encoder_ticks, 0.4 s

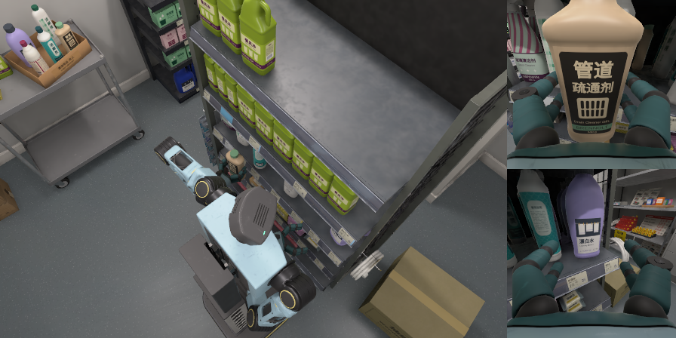R joints -30 -2 -57 96 63 87 8, 289 -57 106, 86 -51 0, -51 -86 1, 90, tips 19 -53 131, 19 53 131, -19 53 131, -19 -53 131. L joints -50 83 -36 119 98 90 56, 295 411 103, 98 21 -1, 21 -98 1, 80, tips 18 49 131, 19 -47 131, -19 -47 131, -19 49 131. Torso joints 733. Base. Camera -147 -341 1655, 28 39 -88, 78 -63 -3
1706,2022,1402,3142,2769,3040,2142,90,19,-53,131,19,53,131,-19,53,131,-19,-53,131,1477,2996,1640,3407,3161,3076,2689,80,18,49,131,19,-47,131,-19,-47,131,-19,49,131,733,0,0,2048

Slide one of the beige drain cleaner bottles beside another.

1706,2020,1401,3140,2768,3041,2142,89,19,-52,131,19,53,131,-19,53,131,-19,-53,131,1475,2999,1640,3407,3162,3079,2692,65,18,22,129,18,-8,124,-20,-9,125,-20,8,125,733,15,-100,2045
